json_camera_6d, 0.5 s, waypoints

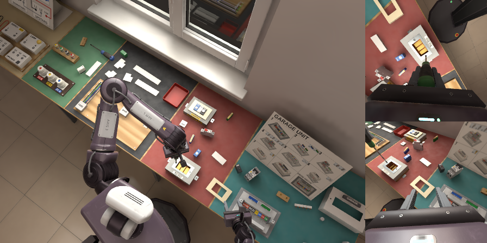R 226 376 1297, -8 -38 92, 99 -10 4, 50. L -32 160 1359, -3 39 92, -96 25 -14, 29. Base. Camera 1508, 1 -38 -92
{"right": {"position": [0.226, 0.376, 1.297], "rotation": [-0.073, -0.918, -0.390, 0.994, -0.098, 0.045], "gripper": 0.050}, "left": {"position": [-0.032, 0.160, 1.359], "rotation": [0.287, 0.887, -0.362, -0.957, 0.255, -0.135], "gripper": 0.029}, "base": [0.000, 0.000, 0.000]}

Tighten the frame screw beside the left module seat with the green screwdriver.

{"right": {"position": [0.226, 0.376, 1.297], "rotation": [-0.073, -0.918, -0.390, 0.994, -0.098, 0.044], "gripper": 0.050}, "left": {"position": [-0.032, 0.157, 1.352], "rotation": [0.578, 0.759, -0.301, -0.816, 0.524, -0.245], "gripper": 0.000}, "base": [0.000, 0.000, 0.000]}
